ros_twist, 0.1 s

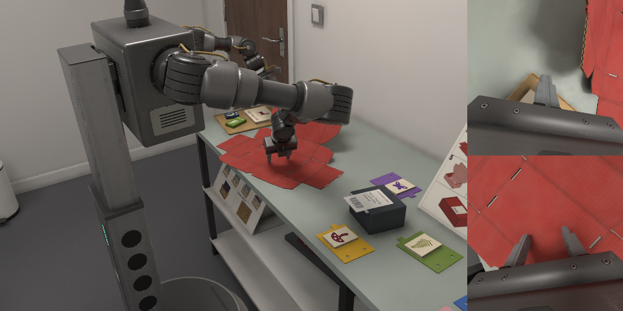R 477 -2 26, 20 47 -86, 94 -34 3, 60. L 666 284 83, 19 -52 -83, -94 -35 0, 0. Base. Camera -274 -1158 809, 39 78 -48, 87 -48 -8

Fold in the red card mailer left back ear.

right_twist: {linear: {x: 0.063, y: 0.038, z: 0.003}, angular: {x: -0.44, y: 0.11, z: 0.96}}
right_gripper: {position: 0.060}
left_twist: {linear: {x: -0.132, y: -0.063, z: -0.096}, angular: {x: 0.23, y: 0.12, z: 0.37}}
left_gripper: {position: 0.000}
cmd_vel: {linear: {x: 0.000, y: 0.000}, angular: {z: 0.00}}
